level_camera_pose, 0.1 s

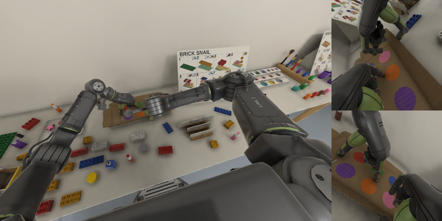R -91 487 369, -3 100 7, -32 -8 95, 29, tips 16 17 106, 16 77 108, 6 44 74, -10 40 66, -22 39 60. L -204 508 402, 0 100 1, -95 0 -31, 71, tips 16 12 123, 15 -104 124, 6 -43 75, -10 -40 67, -21 -39 60. Base. Head -15 51. Camera 520, 0 78 63, 100 0 0
R477622342497600507468492595029t500500500i500500500m500500500r500500500l500500500 L449627351500600501405500469071t500500500i500500500m500500500r500500500l500500500 B500500500 E500500

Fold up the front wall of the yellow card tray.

R479623339497600508469492595028t500499499r500500499l500499500 L449631349498600499405498470056t502492502i505513504m500500501
